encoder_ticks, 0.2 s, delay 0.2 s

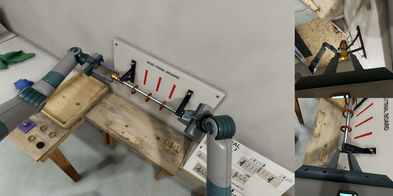R joints 46 21 -27 106 50 -95 125, 701 -98 318, 43 45 -78, 86 4 50, 33. L joints 42 32 -8 54 120 -100 -95, 679 301 320, 5 -100 0, 98 5 19, 43. Torso joints 909. Base. Camera 231 -115 951, 56 25 -79, 56 -82 14
2577,2287,1739,3255,2622,968,3472,33,2521,2416,1962,2658,3418,909,970,43,909,0,0,2048

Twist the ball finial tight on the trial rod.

2578,2287,1738,3254,2621,967,3472,23,2527,2451,1875,2661,3494,949,1614,43,909,0,0,2048
